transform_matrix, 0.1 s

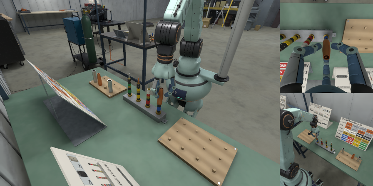R 401 107 149, 0 0 -100, 49 87 0, 31, tips 0 -24 146, 21 12 147, -20 12 146. Base. Camera 833 404 496, -59 -58 -56, -71 70 2
matrix: -0.874 0.485 0.005 0.401 0.485 0.874 0.003 0.107 -0.003 0.005 -1.000 0.149; gripper: 0.031; thumb: 0.000 -0.024 0.146; index: 0.021 0.012 0.147; middle: -0.020 0.012 0.146
base: 0.000 0.000 0.000

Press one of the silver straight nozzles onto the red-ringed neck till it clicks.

matrix: -0.874 0.485 0.005 0.401 0.485 0.874 0.003 0.107 -0.003 0.005 -1.000 0.155; gripper: 0.032; middle: -0.021 0.012 0.146
